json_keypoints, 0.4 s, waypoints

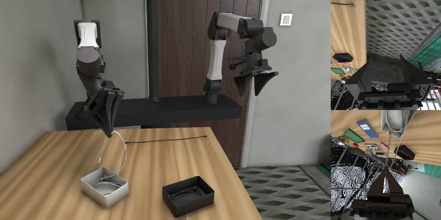R 612 -202 976, 72 42 -56, -64 70 -31, 1. L 399 321 1002, 37 2 -93, -24 97 -7, 75. Camera 1192 -143 1249, -93 16 -34, 17 99 0
{"right": {"points": [526.1, -252.1, 1042.8, 619.3, -209.6, 979.4, 605.6, -194.7, 972.9]}, "left": {"points": [354.4, 318.3, 1113.1, 387.7, 366.6, 998.2, 410.1, 274.6, 1005.3]}}

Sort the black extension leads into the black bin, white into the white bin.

{"right": {"points": [571.0, -247.0, 980.6, 674.5, -216.9, 926.9, 666.8, -198.5, 926.1]}, "left": {"points": [354.4, 318.2, 1113.2, 387.6, 366.4, 998.2, 410.0, 274.4, 1005.3]}}
